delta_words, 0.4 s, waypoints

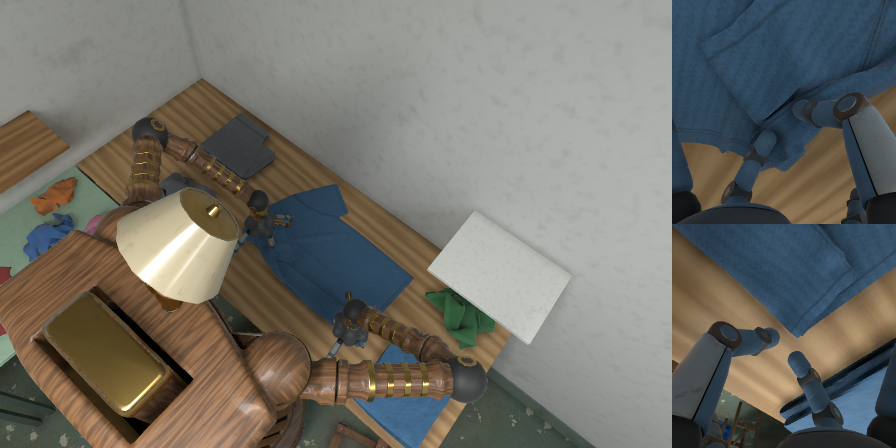R 141 1658 464, 0 100 0, 77 0 -63, 22, tips 0 -21 179, 146 0 157, 0 21 179, -146 0 158. L -201 1690 881, 0 100 0, 59 0 -81, 35, tips 0 28 179, 146 0 157, 0 -27 178, -146 0 157. Base. Camera 2520, 5 87 49, 100 -6 0

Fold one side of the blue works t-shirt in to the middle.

R right 0 open 1t500500500i500500500m500500500r500500500 L right 3 down 1 away 1 tipaway 0 open 1t500500500m500500500r499500499 B500500500
